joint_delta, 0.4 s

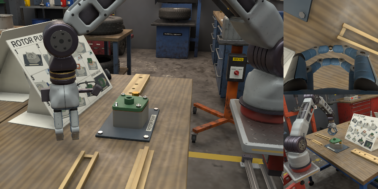R joints -30 43 87 0 49 -87, 855 313 48, 1 1 -100, -45 89 0, 7, tips 18 -11 130, 18 12 131, -18 5 129, -18 -5 129. Torso joints 344. Base. Camera 554 924 405, 16 -92 -34, -98 -18 1

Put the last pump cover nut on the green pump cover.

R546382663499459030493t500513492i500480487m500483488r500517488 B500500500
